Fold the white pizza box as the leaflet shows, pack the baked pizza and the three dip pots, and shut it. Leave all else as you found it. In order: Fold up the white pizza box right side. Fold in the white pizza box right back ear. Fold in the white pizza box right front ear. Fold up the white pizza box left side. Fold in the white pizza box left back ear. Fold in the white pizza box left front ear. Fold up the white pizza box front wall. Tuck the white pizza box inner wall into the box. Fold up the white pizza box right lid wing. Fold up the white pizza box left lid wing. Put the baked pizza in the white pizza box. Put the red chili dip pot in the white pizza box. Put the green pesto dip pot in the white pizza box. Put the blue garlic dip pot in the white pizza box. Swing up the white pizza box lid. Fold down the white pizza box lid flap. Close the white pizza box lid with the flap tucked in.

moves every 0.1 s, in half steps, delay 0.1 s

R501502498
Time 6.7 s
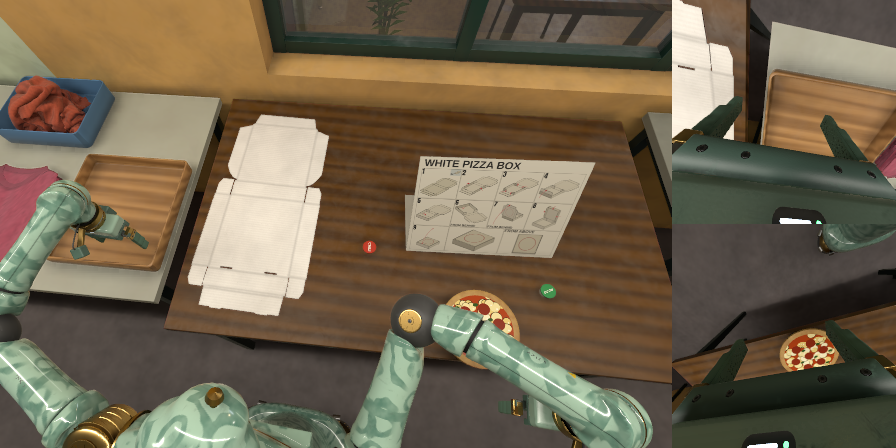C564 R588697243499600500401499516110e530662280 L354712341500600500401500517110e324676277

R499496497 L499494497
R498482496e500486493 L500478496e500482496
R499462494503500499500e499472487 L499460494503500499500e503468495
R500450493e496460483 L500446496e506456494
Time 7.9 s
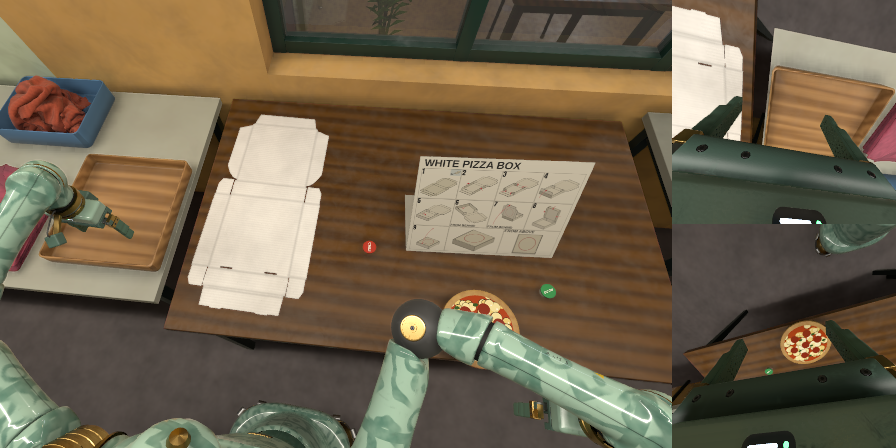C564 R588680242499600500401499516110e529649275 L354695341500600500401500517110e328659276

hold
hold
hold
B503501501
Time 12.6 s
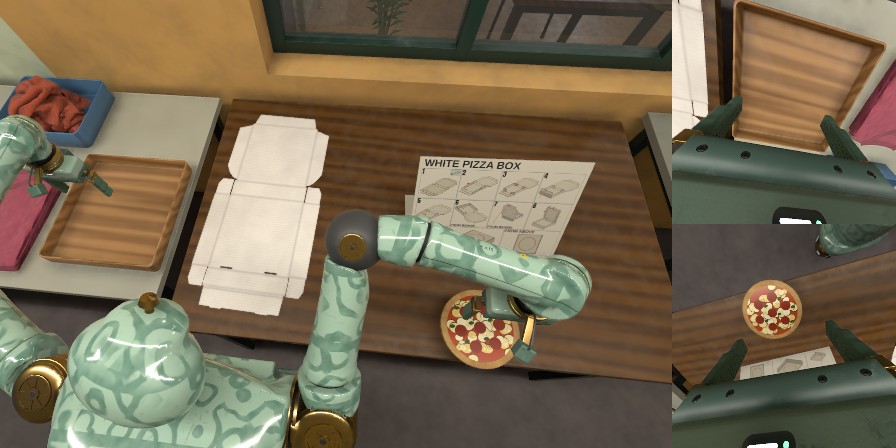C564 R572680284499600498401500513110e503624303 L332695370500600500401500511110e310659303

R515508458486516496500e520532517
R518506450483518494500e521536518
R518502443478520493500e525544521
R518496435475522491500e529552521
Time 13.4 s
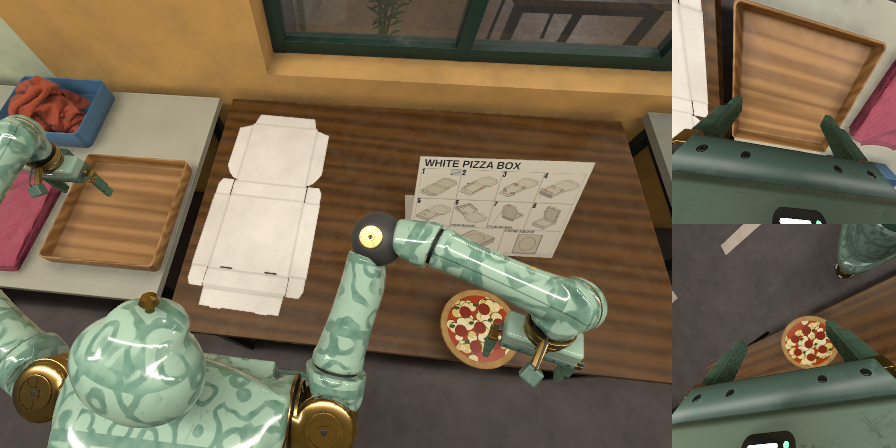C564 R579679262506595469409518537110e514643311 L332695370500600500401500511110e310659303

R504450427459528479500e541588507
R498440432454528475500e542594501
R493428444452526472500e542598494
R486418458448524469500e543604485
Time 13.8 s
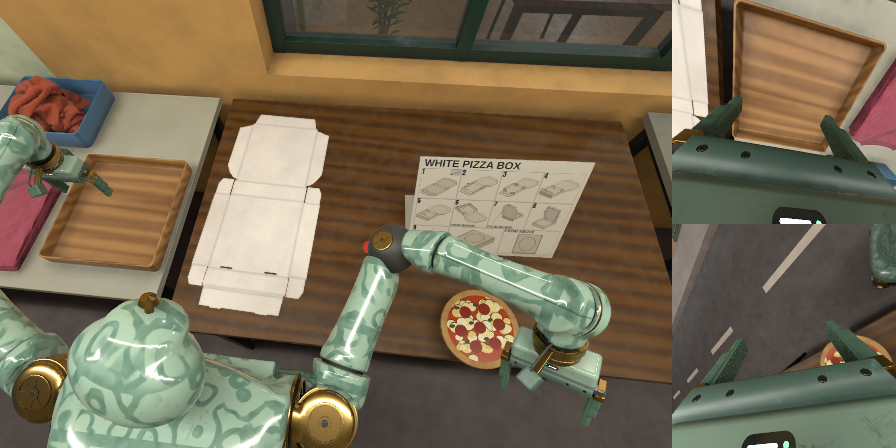C564 R581669247511581442423543546110e522660313 L332695370500600501401500511110e310659303

R481408478444522464500e542604475
R474402495441520462500e544604464
R468402520438516460500e542604456
R461406546433512460500e540600445
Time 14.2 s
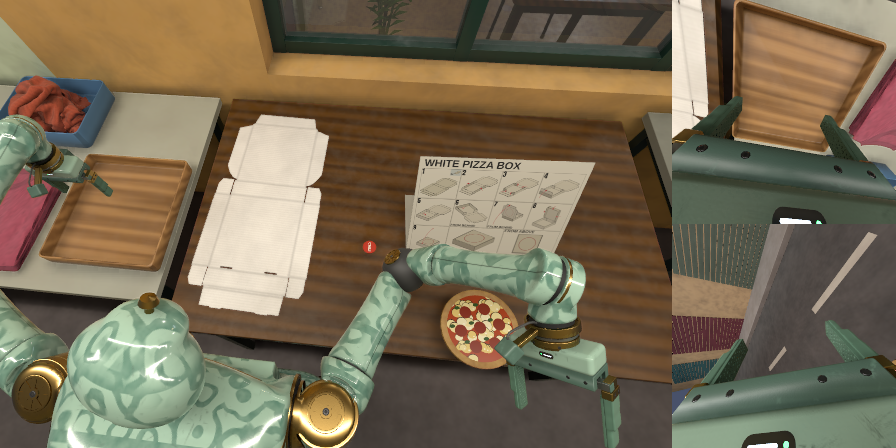C564 R577650241516549414445576534110e531682308 L332695370500600501401500511110e310659303

R453410574428506461500e538596434
R438416600418504464500e538590422
R421430630408504470500e535584416
R404456662400508474500e535576408
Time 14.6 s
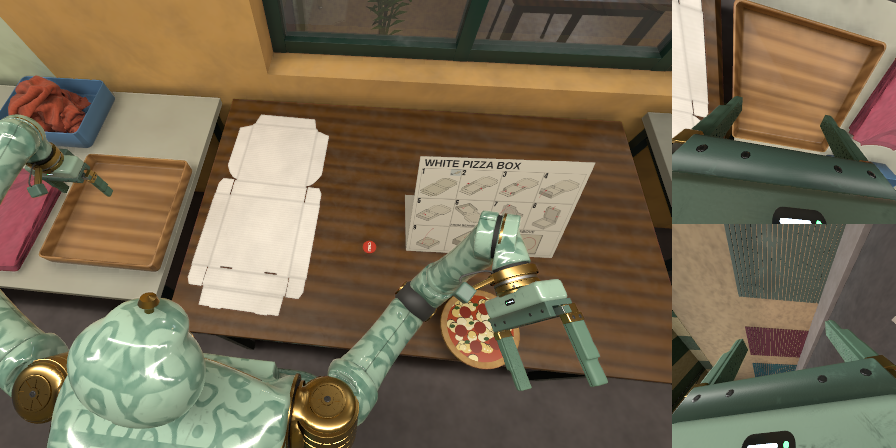C564 R567631255518495402471595490110e539702295 L332695370500600501401500511110e310659303

R387494684395512475500e533564400
R362536701389522474500e531550396
R321576713385548469500e529534402
R275616707397580453500e526514426
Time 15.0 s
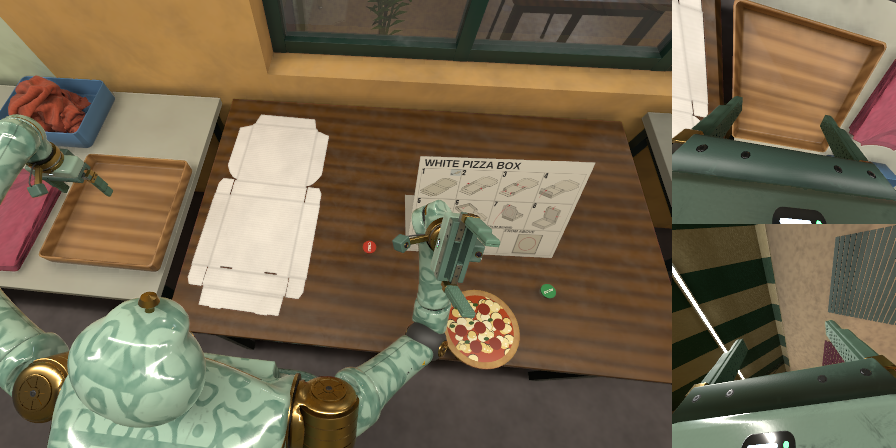C564 R543627292504427431484567428110e545716276 L332695370500600500401500511110e310659303

R243648664436590429500e520496461
R250646580487562413500e513482501
R286620501524520414500e507472533
R328598457540490419500
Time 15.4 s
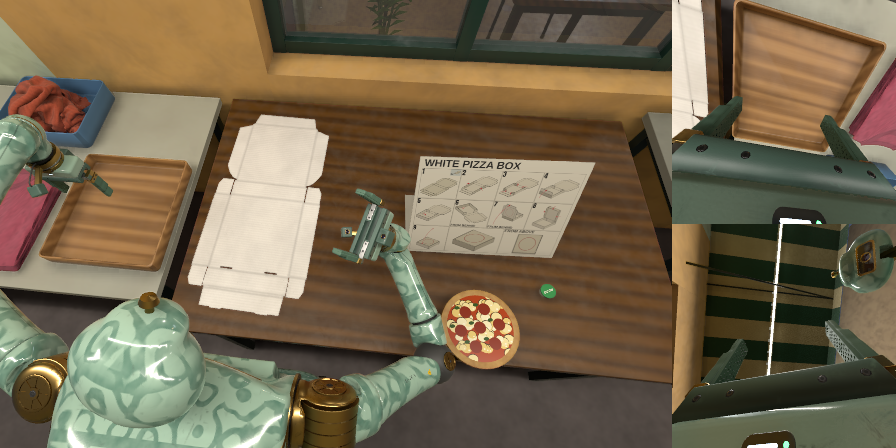C564 R494653324446418482463542417110e548717267 L332695370500600500401500511110e310659303

R362594445543480421500
R390602446542478423500
R415610455544478424500
R438618467544480424500
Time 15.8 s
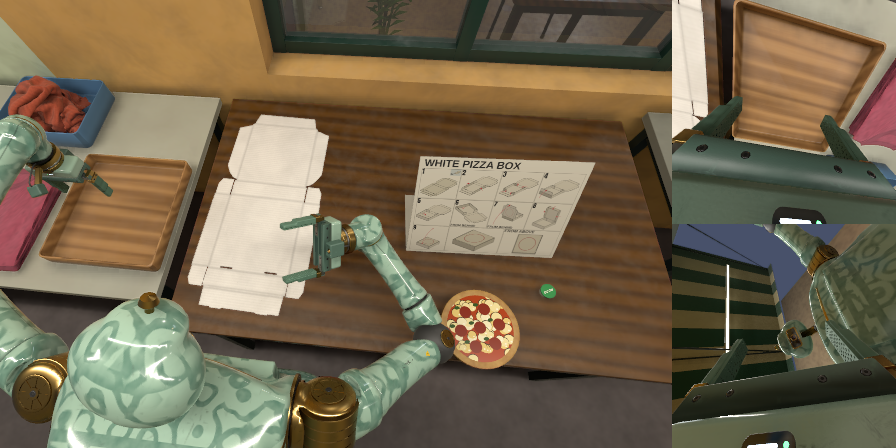C564 R464674314416465458503574433110e548710278 L332695370500600500401500511110e310659303

R460618481543484425500
R480616494542486427500
R500610507541490432500
R516602520540492433500
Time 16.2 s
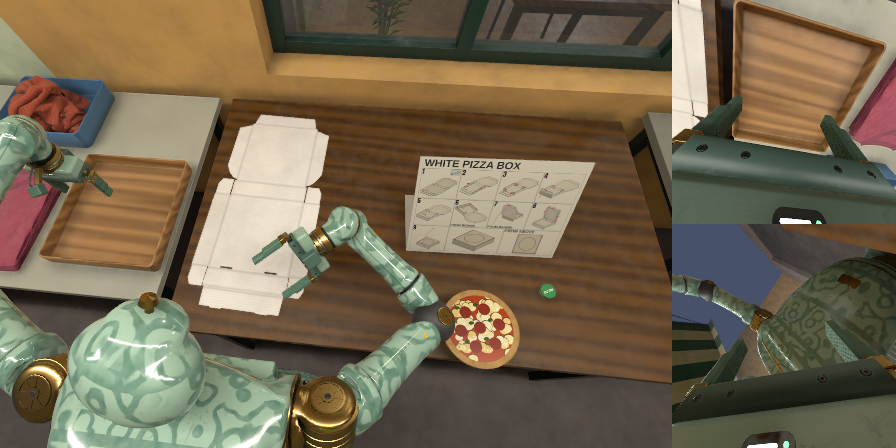C564 R454698310420524445551576459110e547701287 L332695370500600500401500511110e310659303

R531590529538494437500
R540578538536498440500
R546564544536500444500
R549552546535500449500
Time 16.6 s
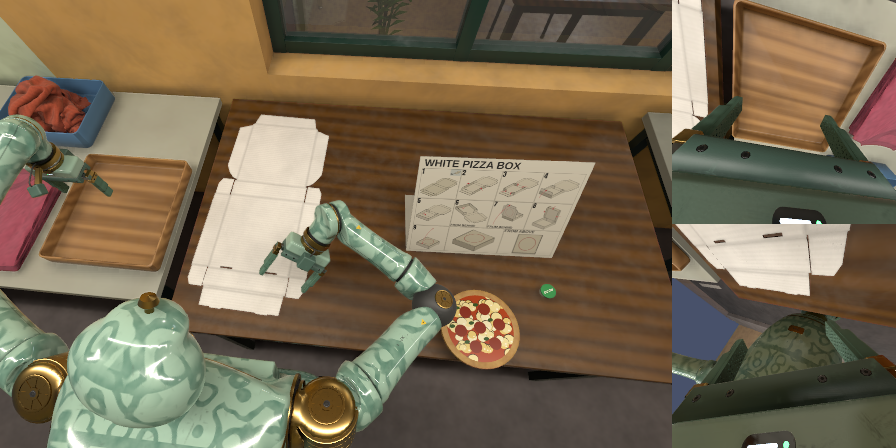C564 R460718316444570456582554480110e546691294 L332695370500600500401500511110e310659303

R553540548533500452500
R553530548530502457500
R549520546528502463500
R545514541526502467500
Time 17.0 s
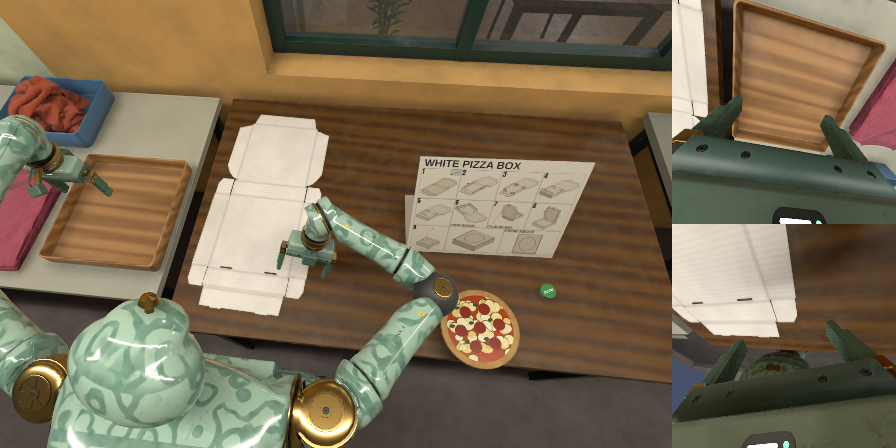C564 R470726326471593475596527489110e545682297 L332695370500600500401500511110e310659303

R542508539524504470500
R536504533521504475500e497482505
R529500528516502479500e497488505
R524498522512502484500
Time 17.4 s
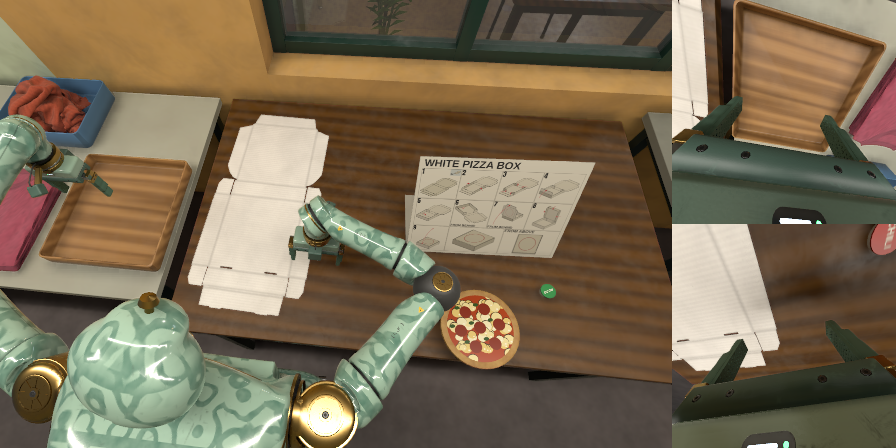C564 R479728334491599493599508489110e544677298 L332695370500600500401500511110e310659303

R518498516509502489500
R512500508506500494500
R505502503502500497500
hold
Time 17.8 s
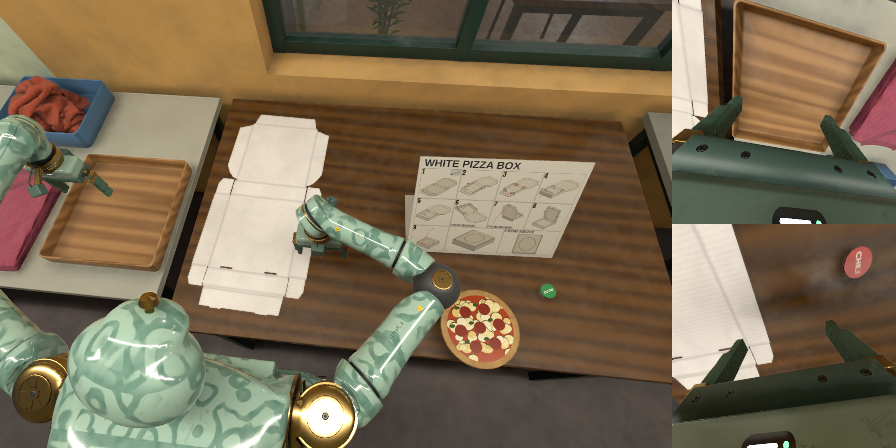C564 R483727338499600500599501489110e544675299 L332695370500600500401500511110e310659303

hold
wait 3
R499502497
hold
hold
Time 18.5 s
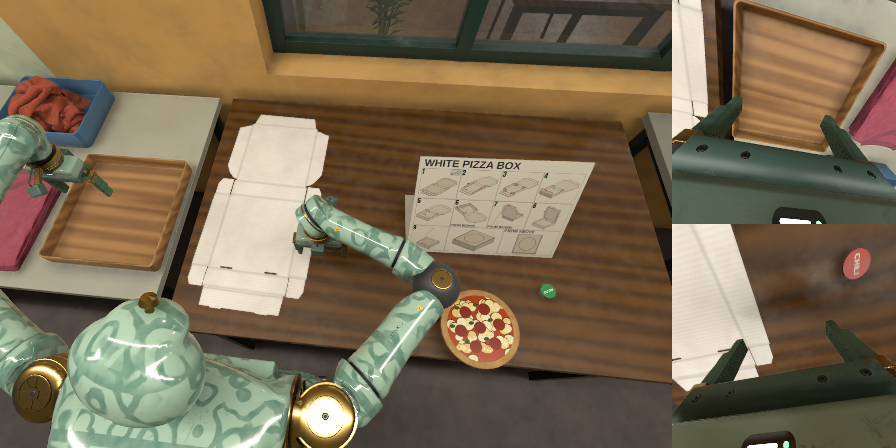C564 R483728338500600500599500489110e544675299 L332695370500600500401500511110e310659303

R502504497500500500491 L529514495500532500496
R503504495500500500483 L559528493500566500492
R503504495 L576536492500582500500
R503504495500500500492 L575534494500582500497
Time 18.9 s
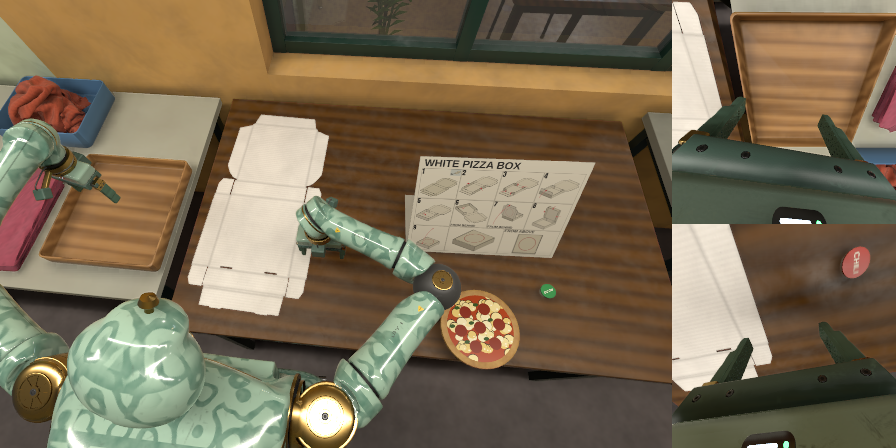C564 R483728338500600500599500489093e544675299 L340699369500600500408499540102e310661305

R503504495 L572534491500582500500
R503504495500500500491 L572534491500582500496
L574534492500580500500
R504504498502500501492 L576534492498582499496
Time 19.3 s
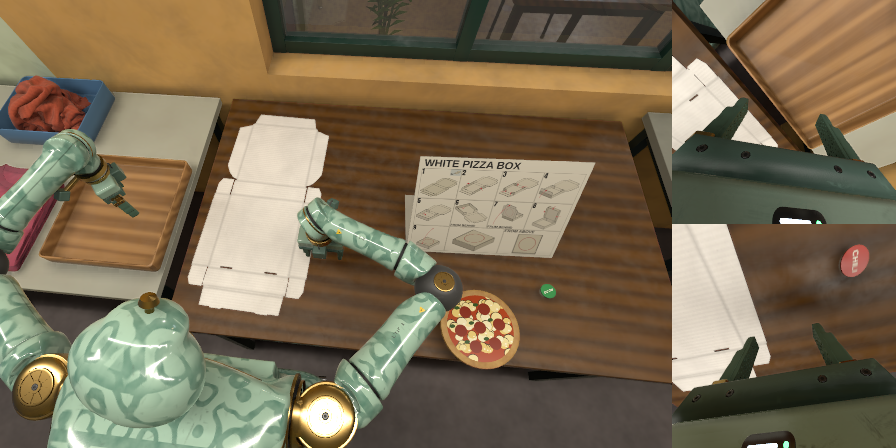C564 R484728337500600500599500489076e545675298 L356705368500600501447499585095e314666309

R505504496 L574534492498582499500
R503504495500500500491 L572534491500582500496
R503504495 L572534491500580500500
R502504497500500500492 L575536491500582500497
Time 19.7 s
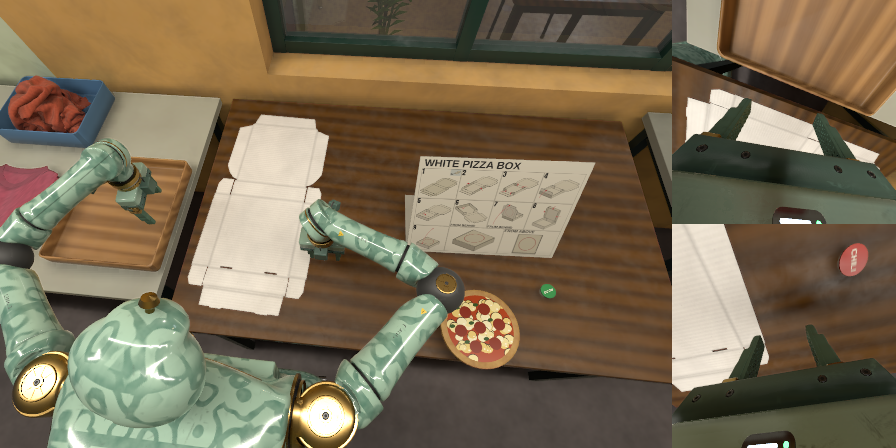C564 R484729336500600500599500489059e546675297 L371712367500600500503500600087e320671315

R505504496 L574534492500580500500
R503502495500500500491 L574534492500580500496
R503502495 L572534491498582499500
R502504497500500500492 L574534492499582497496
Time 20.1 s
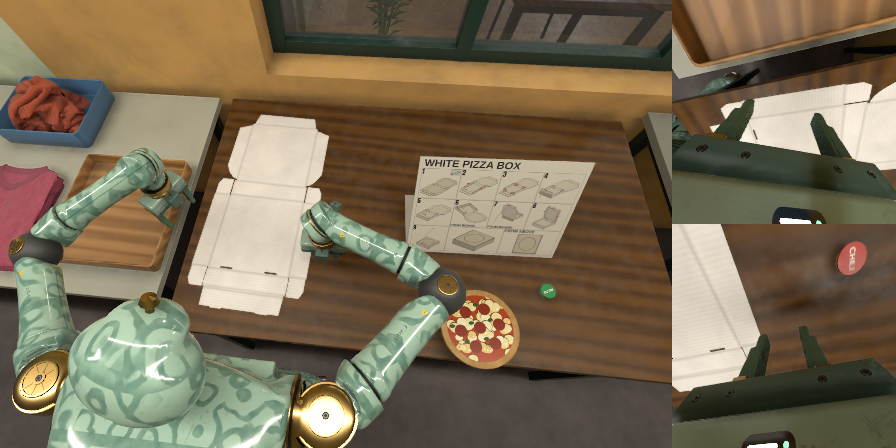C564 R485729336500600500599500489042e547676296 L387719365499600500558500581080e329679321

R502504497 L574534492501582498500e556548519
R503504495500500500491 L574534492500580500496e560550517
R505504496 L572534491500580500500
R505504496500500500492 L572536491500580500500
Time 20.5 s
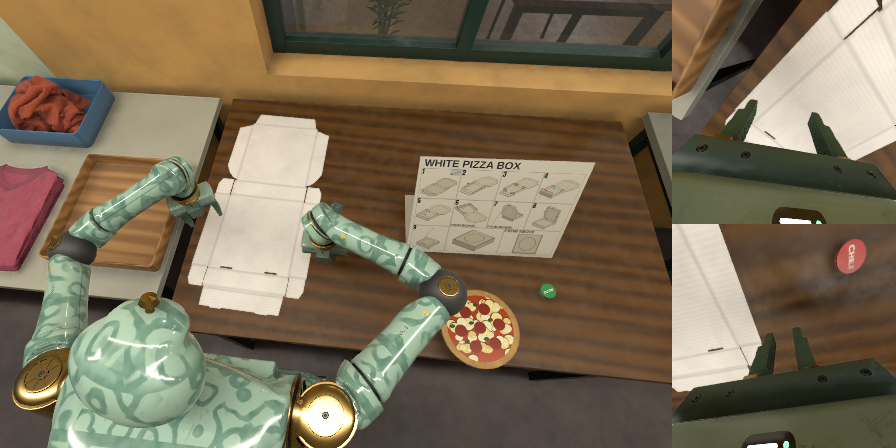C564 R486730335500600500599500489025e547676296 L402726364500600499594501535072e341688326

R503504495 L562546492501570498500
R503504495500500500492 L550558492501556498500
R502504497 L529574495501534498500
R502504497500500500492 L511584498500514500497
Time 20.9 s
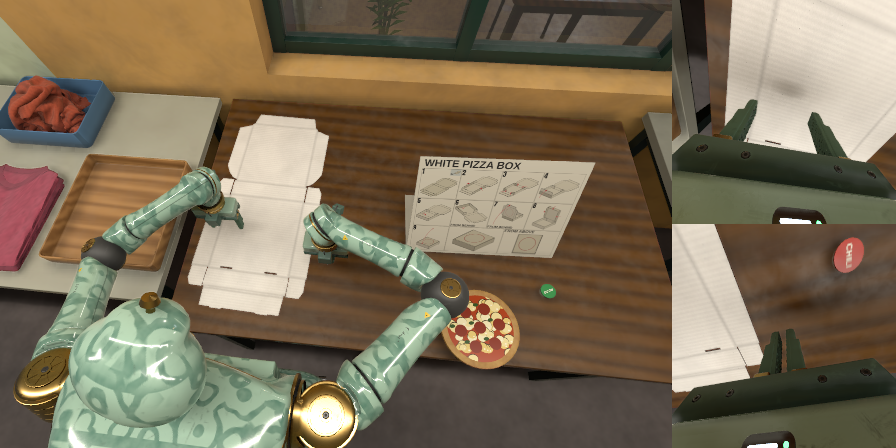C564 R487730335500600500599500489008e548676295 L414736363500600500599500489072e353698327

R502504497 L501572498500502500497e513554475
R503504495 L498546499
L498522499
hold
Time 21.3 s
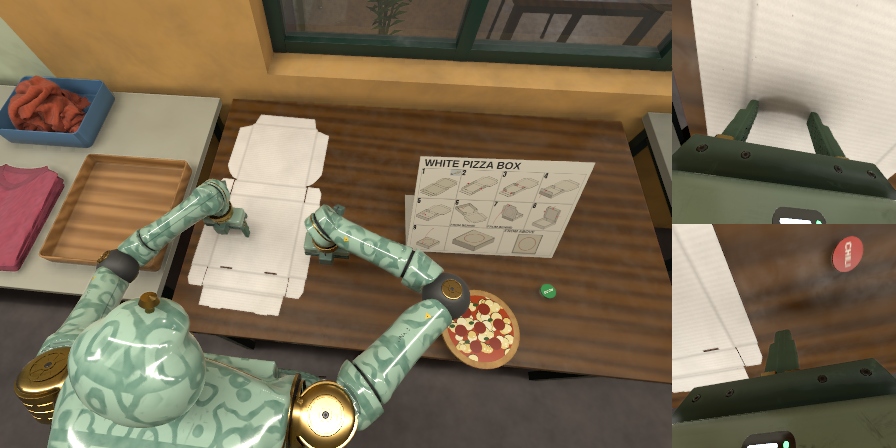C564 R487731334500600500599500489000e548676294 L415748363500600499599500486069e357709322

hold
hold
hold
hold
R504518509 L513510480
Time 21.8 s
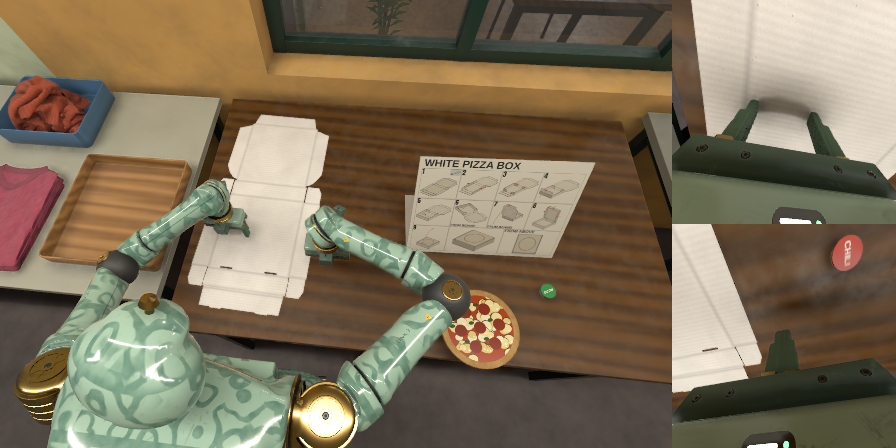C564 R487731334500600500599500489000e549676294 L415748363500600500599500486069e357709322

R510534518 L526510460500498500500
R512542522 L534510446
R512540522 L534510446499496502500
R512540522 L533510448
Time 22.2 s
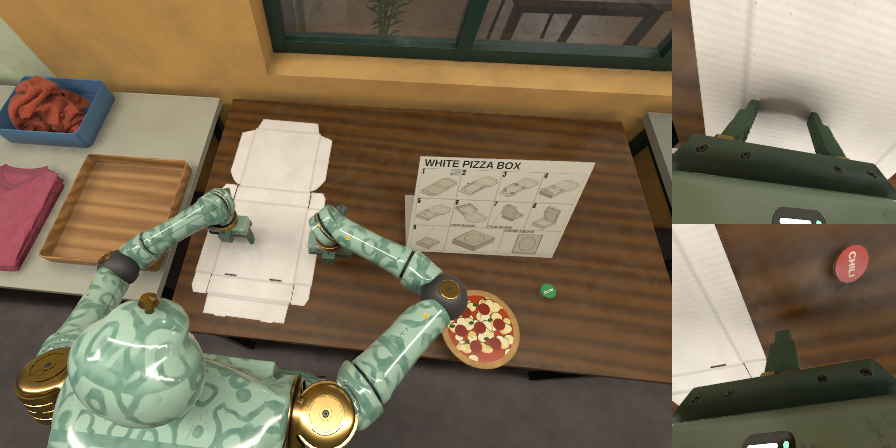C564 R489737337500600499599500489000e548679294 L420748356500600501599500487069e357710322

R510540521503500499500 L532512449
R507538512 L520512465
R502534504
R500534500
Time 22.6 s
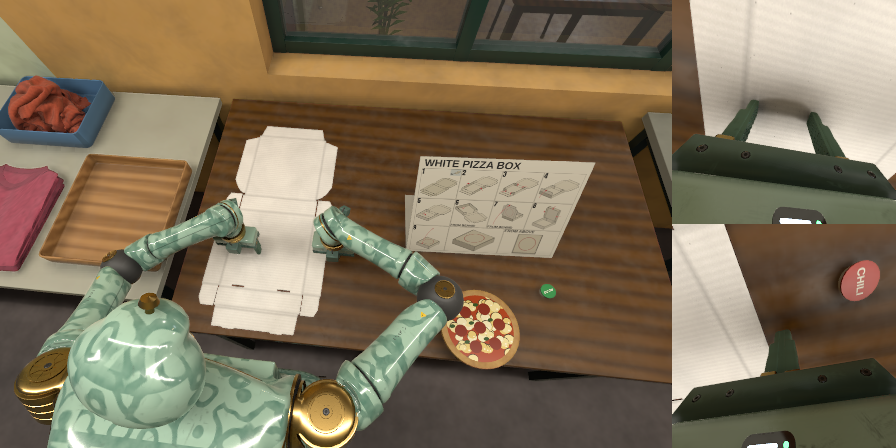C564 R491745341500600500599500489000e547683295 L425748348500600501599500489069e359710322

R500530500
R500520500
hold
hold
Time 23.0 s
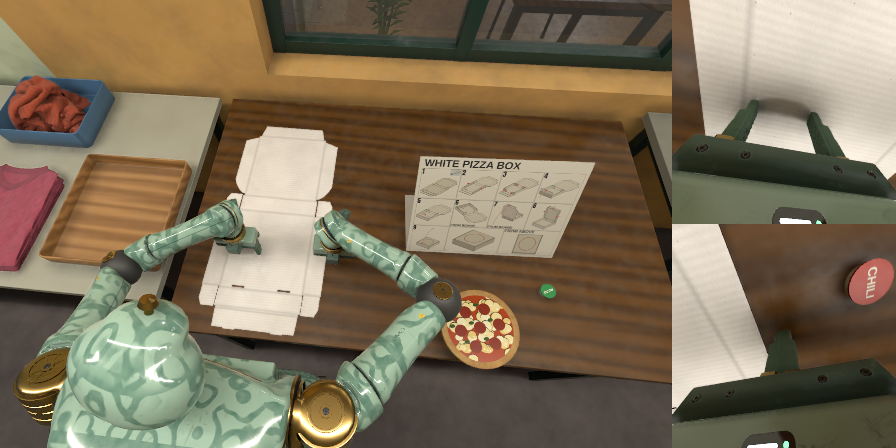C564 R491748341500600501599500489000e547685295 L425748348500600500599500488069e359710322

hold
R486510503 L501514498
R475508505 L503516499
R464506508 L503518499
R464504508 L503520499
R475504505
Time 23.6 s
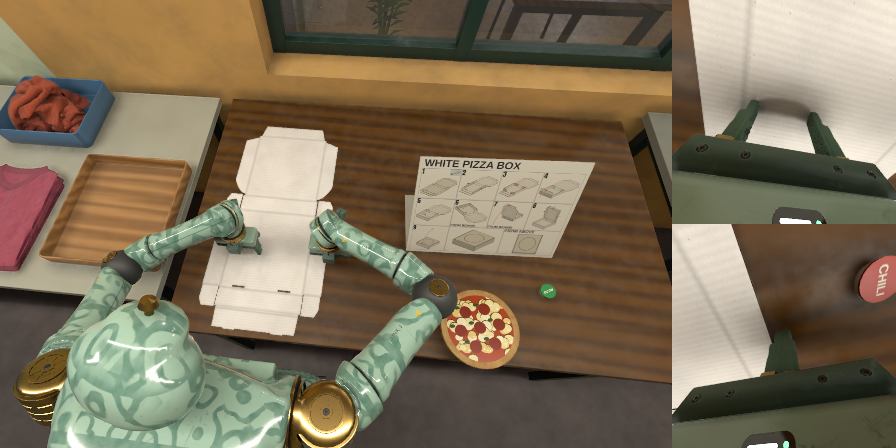C564 R487748341500600501599500488000e544685297 L425748348500600500599500488069e359710322

R485504505
L503522499500498500503
L503522499500498500503
L503522499499500502503
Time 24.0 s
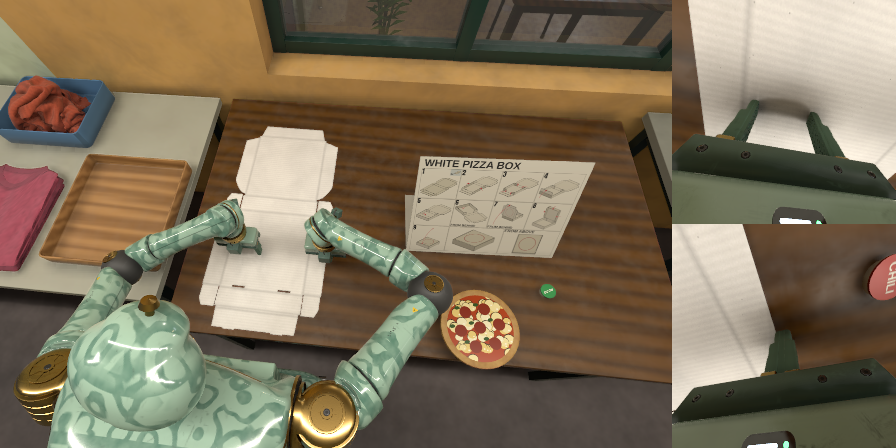C564 R486748342502600501599499488000e543685298 L425748348500600501599500488068e359710322

L500522500
hold
hold
R488496504500498507500
R486490503501498513500
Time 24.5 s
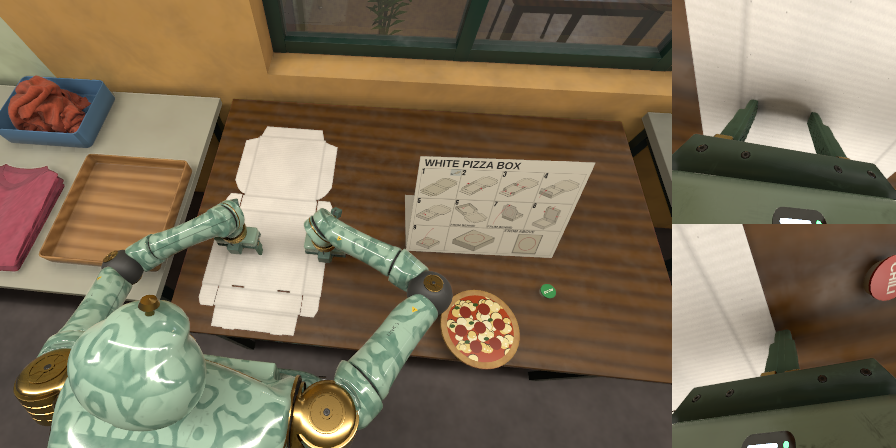C564 R485748342501600501599499488000e542685299 L426748348500600500599500488071e359710322

R483486504503500525500
R483484504503500535500
R482482503505500541500
R479482503506500542500
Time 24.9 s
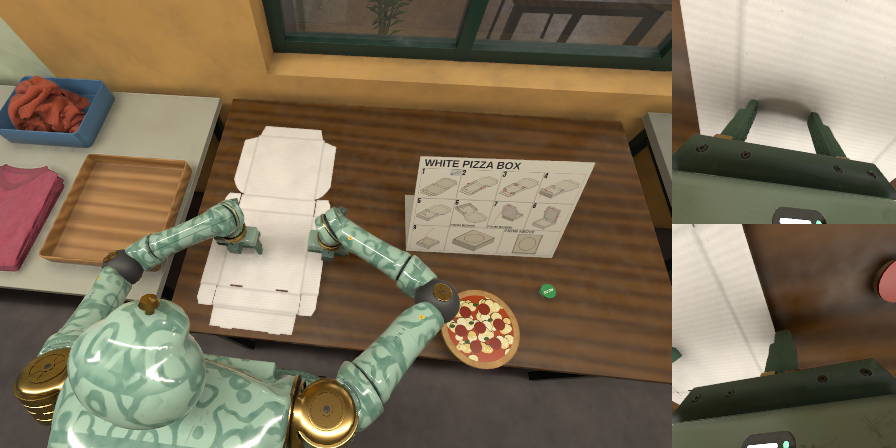C564 R484746342484599502598516488000e546687295 L426748348500600500599500488070e359710323

R475482503506498542500
R472482503506498539500
R468480506
R463480505501500503500
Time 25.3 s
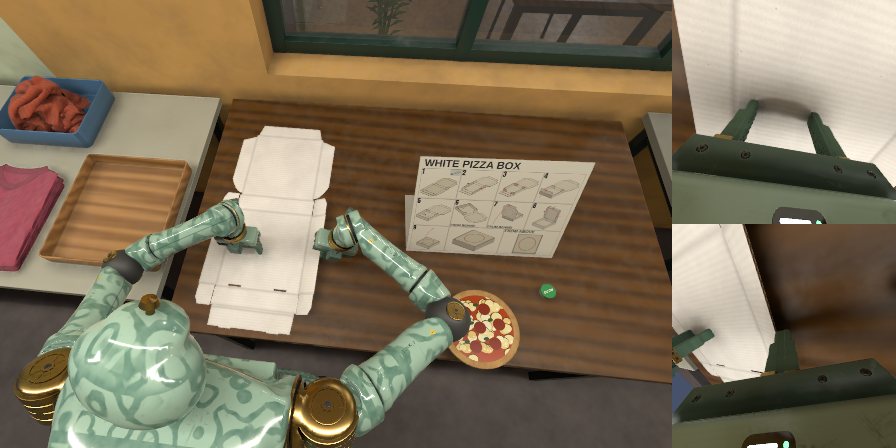C564 R480742343459591505591541490000e552691286 L426748348500600500599500488070e359710322

R462484507497500482500
R460490507495500471500
R457496508495500463500
R457504508494500461500
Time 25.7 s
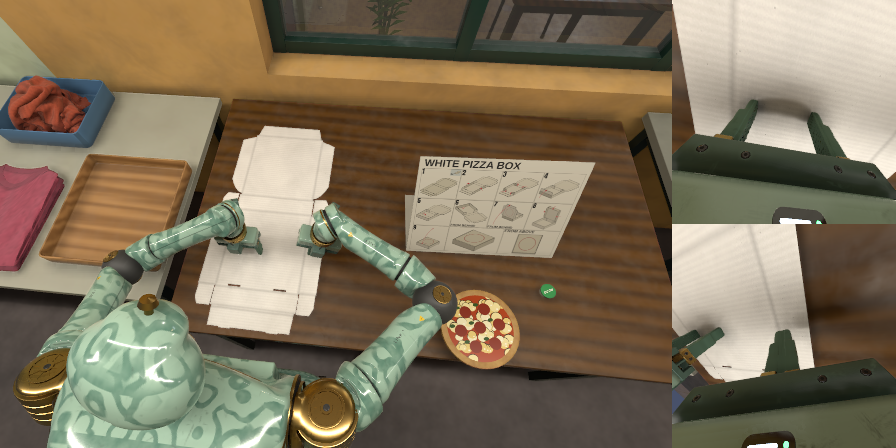C564 R472739344472596503595528489000e546689294 L426748348500600501599500488070e360710322

R460512507494500461500
R468518506495500463500
R481514504498500477500
hold
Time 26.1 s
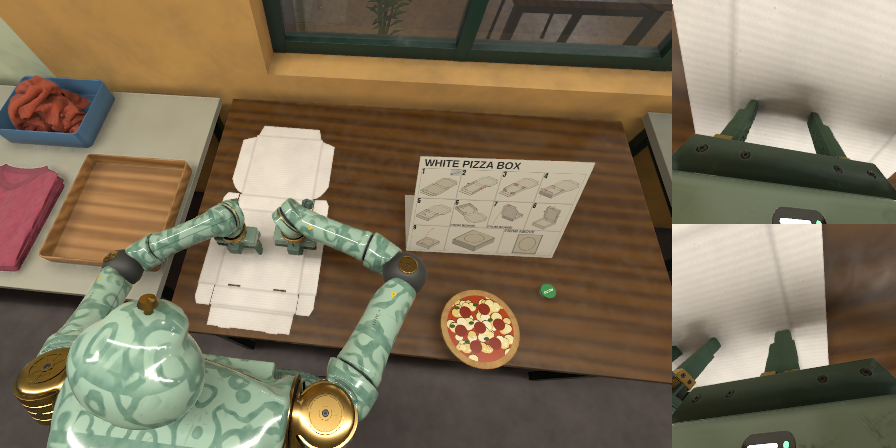C564 R464741344499600500599501488000e530683308 L426748348500600501599500488070e360710323

hold
hold
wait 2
R501504503
R501506503
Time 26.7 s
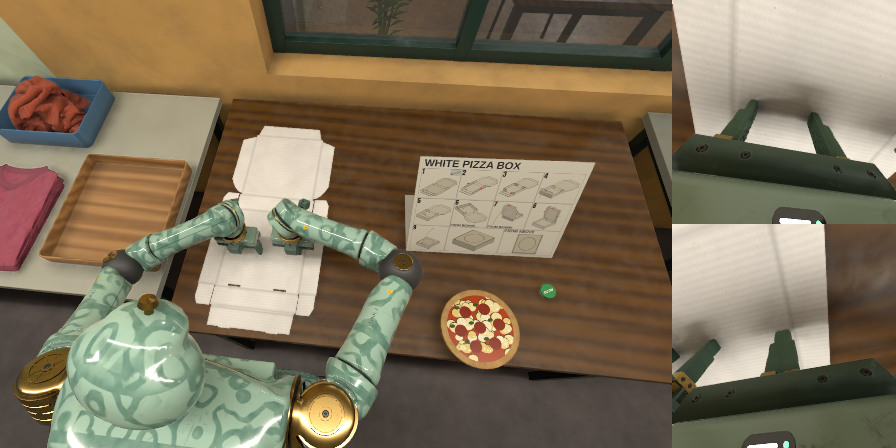C564 R464741345500600500599500488000e528683310 L426748348500600501599500488070e360710323

hold
hold
hold
R547504497
R592506490
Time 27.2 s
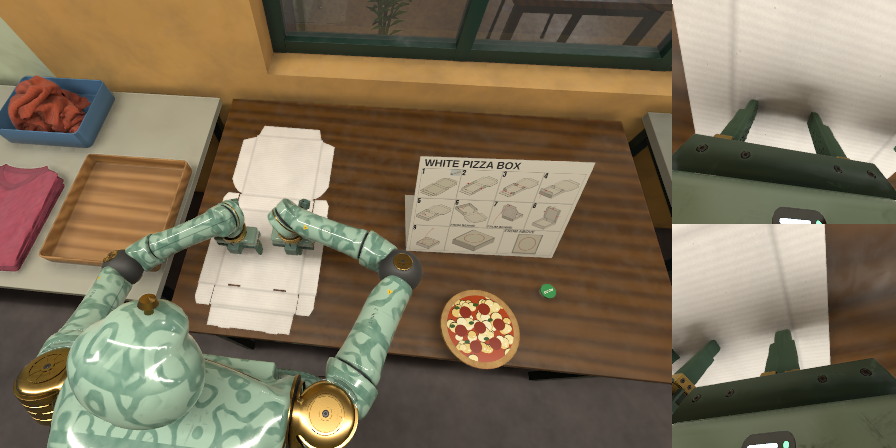C564 R464741345500600500599500488000e528683310 L426748348500600501599500488070e360710323

R610514487
R596526488
R559538493 L498524496
R520542499
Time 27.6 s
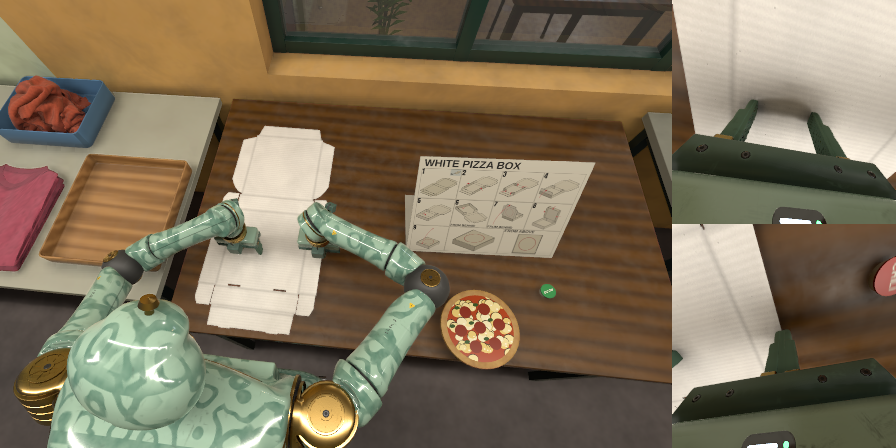C564 R483744343499600501599501488000e542682300 L426748348500600501599500488070e360710322

R482528505
R462510507
R468506506
hold
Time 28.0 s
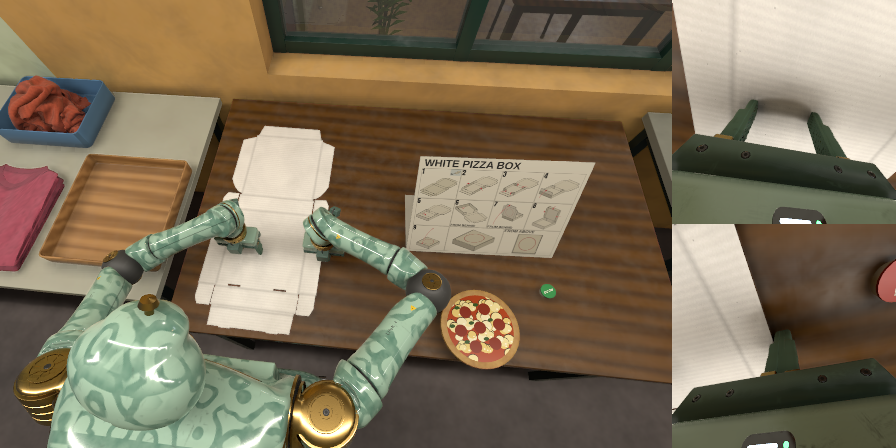C564 R483748343500600500599500488000e541685300 L426748348500600501599500488070e359710322

hold
R486498503503500521500
R482490503506500539500
R479486503506500546500 L499524497
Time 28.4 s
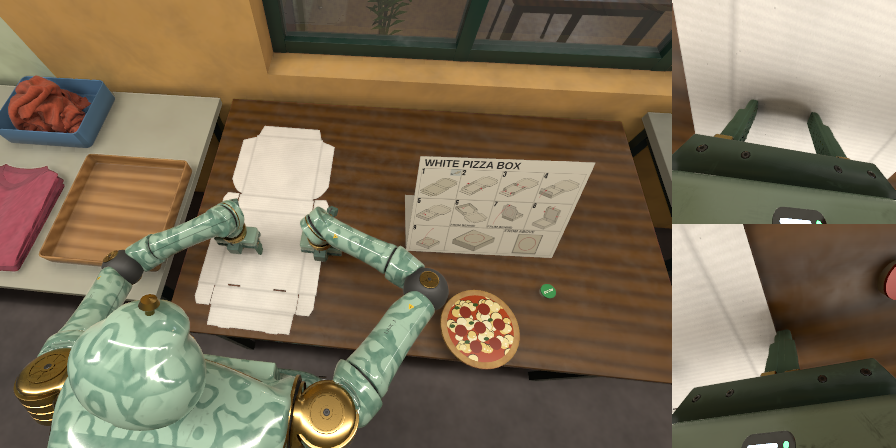C564 R482748343496600501599504488000e542686299 L426748348500600501599500488070e359710322

R478484505505500544500
R473484504506500542500
R471484505506500539500
R465480506
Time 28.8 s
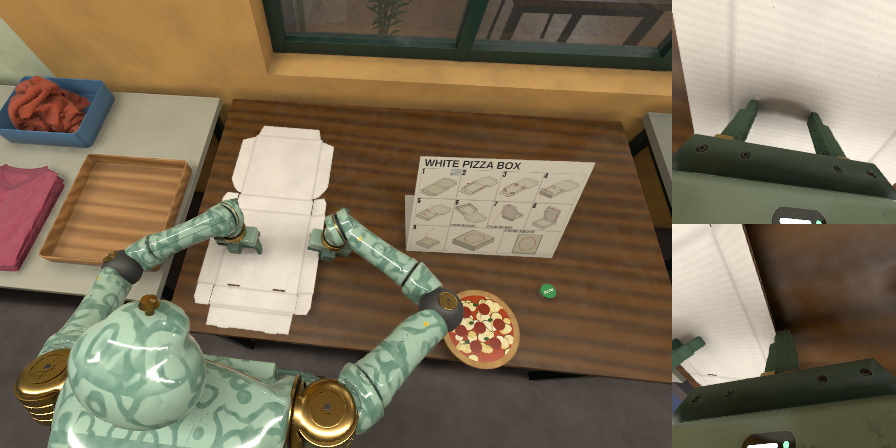C564 R480745343467594504594533489000e549691290 L425748348500600500599500488070e359710322

R460478507501500503500
R450482508496500483500
R447490509495500471500
R447496509495500463500
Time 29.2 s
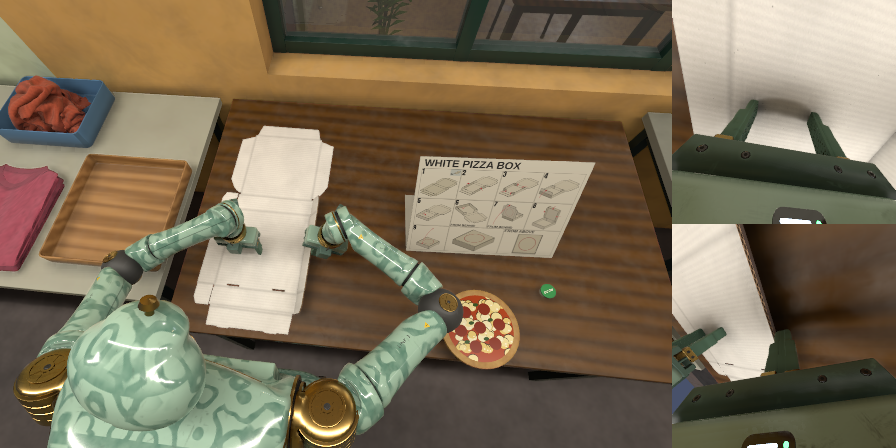C564 R473740344464593505592537489000e547690293 L425748348500600501599500488070e359710322

R449504510496500462500
R454514509496500462500
R462518507497500465500
R475514505497500479500
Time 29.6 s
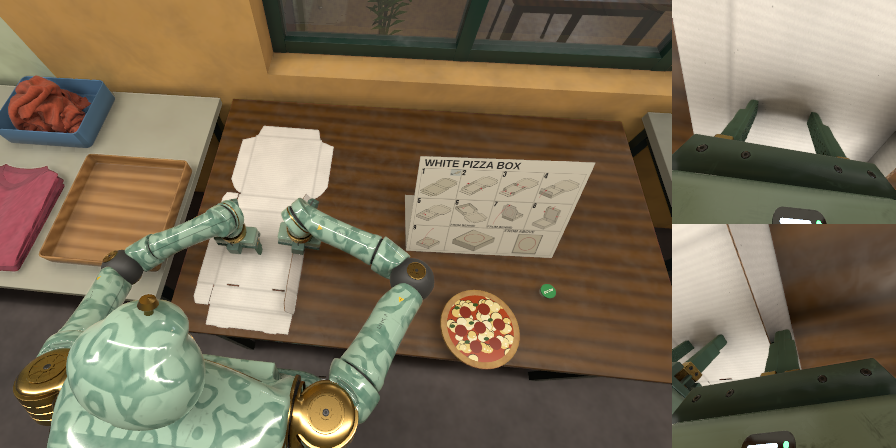C564 R464740345490600501599510488000e532684307 L425748348500600501599500488070e359710322

hold
R492504502502498501500
R493502503
hold
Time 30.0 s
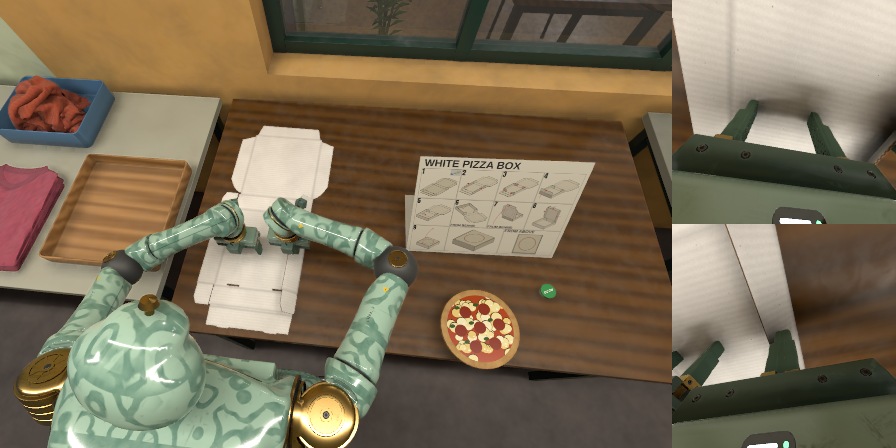C564 R462741345501600500599499487000e525682311 L425748348500600501599500488070e359710322

hold
R525482506
R558464513
R578474533
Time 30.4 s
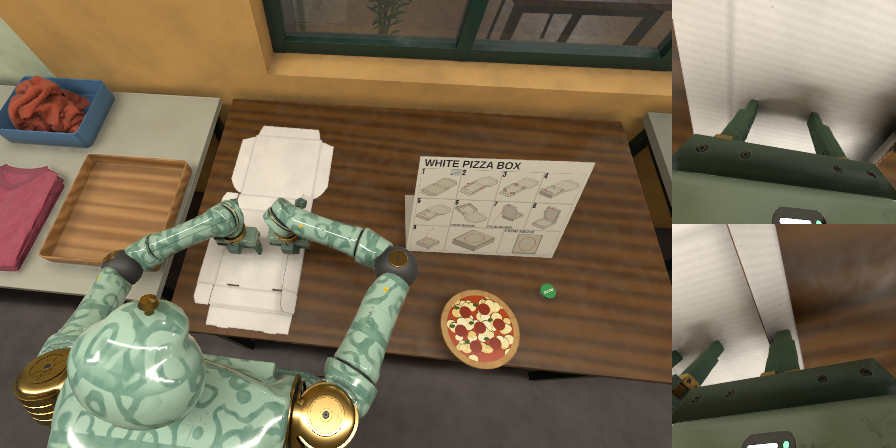C564 R463740345501600501599499488000e527681311 L425748348500600501599500488070e359710322

R576496556499500502500
R558512577
R539516591
R525516599
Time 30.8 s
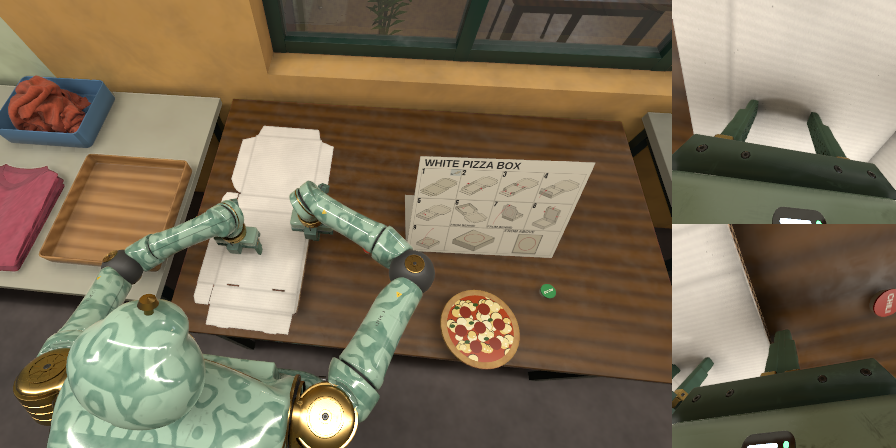C564 R478737356500600500599500488000e532678308 L425748348500600501599500488070e359710322

R517516603
R513518606
R506518601
R471514574503500499500
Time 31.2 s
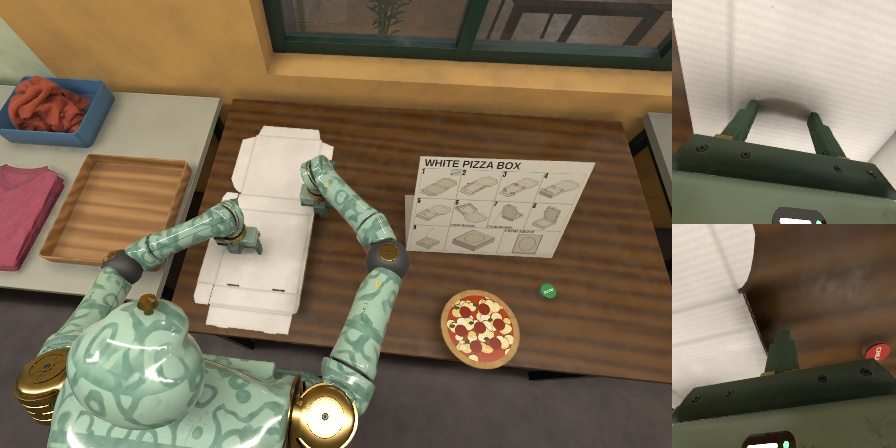C564 R482740377500600499599500488000e519678315 L425748348500600501599500488070e359710323

R435508542
R420506513
R426506493
R438508470
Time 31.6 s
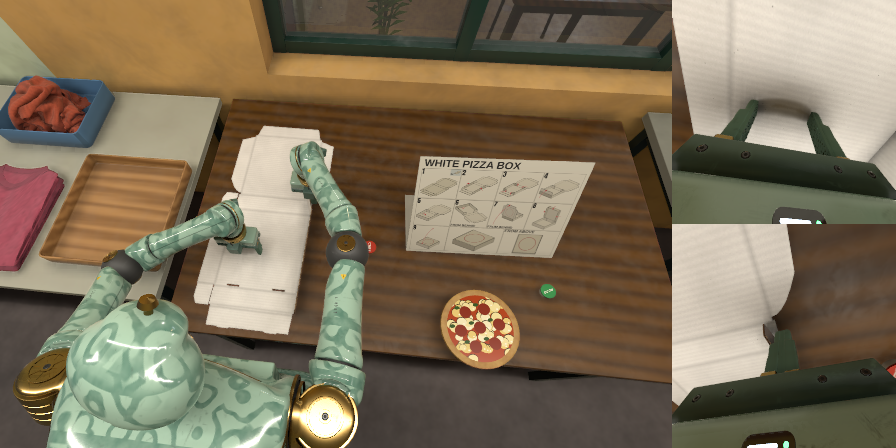C564 R472741386500600500599500488000e499679319 L425748348500600501599500488070e359710323

R452506453
R475504443
R493504441
R517504444
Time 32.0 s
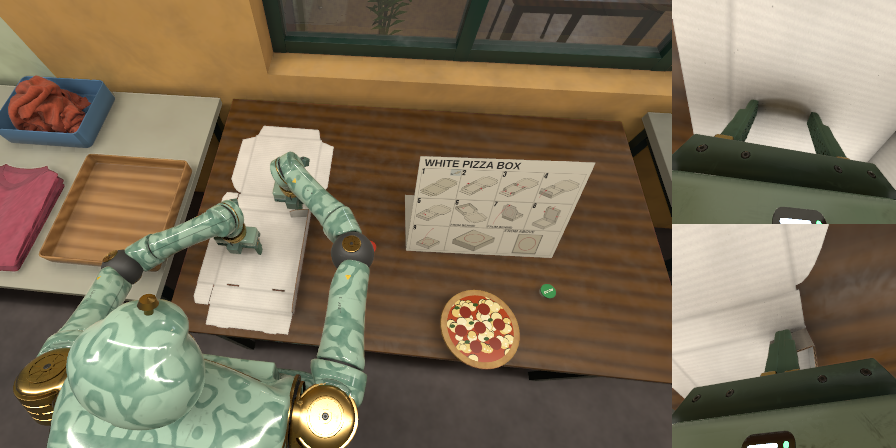C564 R462742378500600501599500488000e505679319 L425748348500600501599500488070e359710322

R532504449
R535504463
R528502471
R502486452
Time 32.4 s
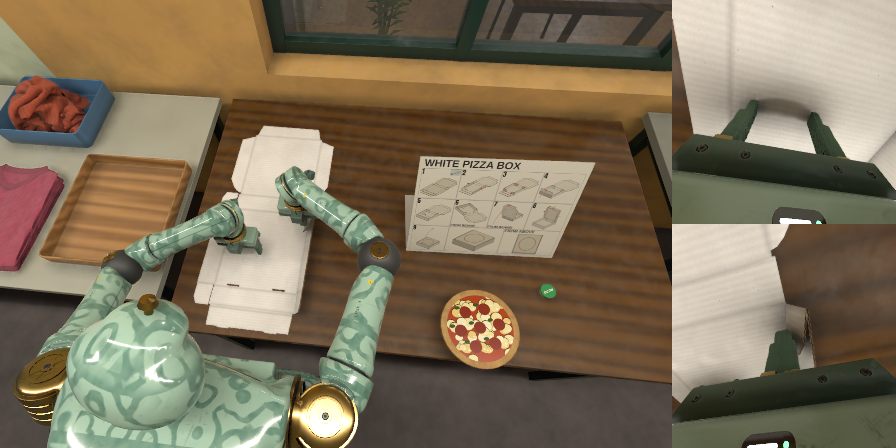C564 R467741367500600501599500488000e518679315 L425748348500600501599500488070e359710322

R483470423
R483454411
R498448411
R513462406497500501500
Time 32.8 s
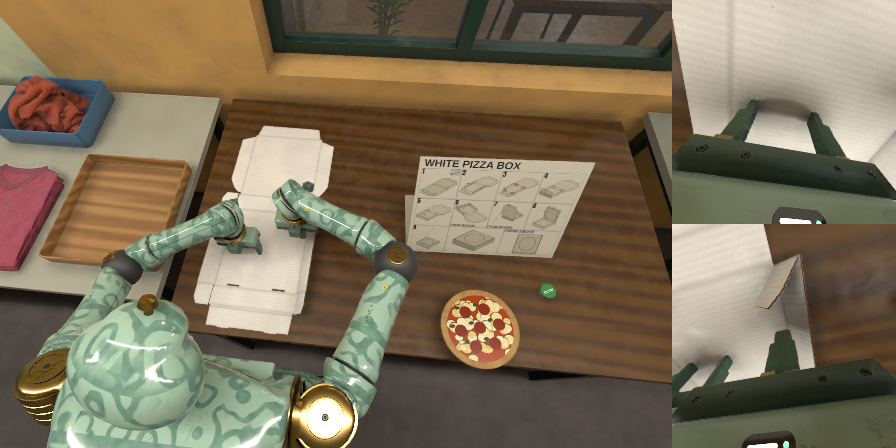C564 R466735353500600502599500488000e526676311 L425748348500600501599500488070e359710322

R520482399
R526498393e555508459
R526504393e550514459
R522516398
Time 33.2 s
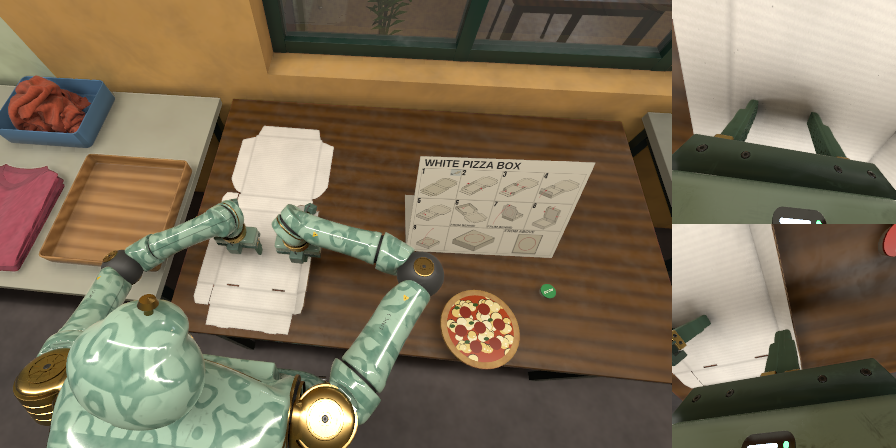C564 R470730332500600501599500488000e538674304 L425748348500600501599500488070e359710322

R516532401
R506552409
R492564419
R459548450
